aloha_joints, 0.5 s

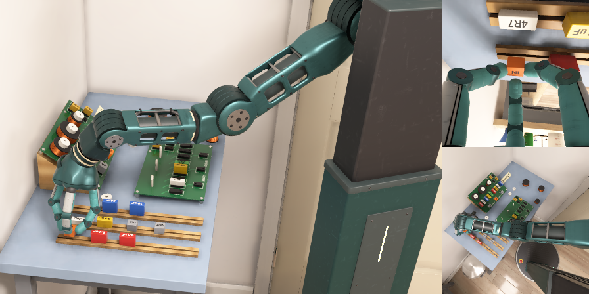R joints -91 51 45 -19 -62 -113, 50 646 44, -31 23 -92, -78 -61 11, 17, tips 0 -20 152, 17 10 152, -10 6 149. Torso joints 678. Base. Camera -1089 795 949, 79 -33 -52, -35 -93 7
[-1.596, 0.884, 0.793, -0.323, -1.076, -1.981, 0.12, 0.000, -0.020, 0.152, 0.017, 0.010, 0.152, -0.010, 0.006, 0.149, 0.678, 0.000, 0.000, 0.000]

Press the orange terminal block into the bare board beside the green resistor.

[-1.579, 0.820, 1.073, -0.286, -1.278, -2.068, 0.02, 0.000, -0.015, 0.150, 0.010, 0.006, 0.148, -0.009, 0.005, 0.149, 0.678, 0.000, 0.000, 0.000]
